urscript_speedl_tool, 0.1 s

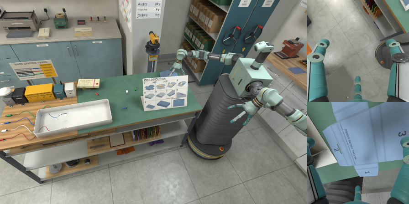R 329 1055 1342, -8 98 -17, 63 18 75, 142, tips 0 -103 132, 90 51 133, -89 51 133. L 637 823 644, -41 91 -5, -20 -3 98, 142, tips 0 82 147, 71 -41 147, -71 -41 147. Base. Camera 1162, 7 74 66, 100 -10 0

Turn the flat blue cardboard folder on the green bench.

speedl(in_tool([0.020, -0.021, 0.114, -0.27, 0.13, 0.37]), a=5) # right
rq_move(0) # right
set_thumb([0.000, 0.000, 0.000]) # right
set_index([0.000, 0.000, 0.000]) # right
set_middle([0.000, 0.000, 0.000]) # right
speedl(in_tool([0.003, -0.003, 0.003, 0.00, 0.00, 0.00]), a=5) # left
rq_move(0) # left
set_thumb([0.000, 0.000, 0.000]) # left
set_index([0.000, 0.000, 0.000]) # left
set_middle([0.000, 0.000, 0.000]) # left
set_base([0.000, 0.000, 0.00])
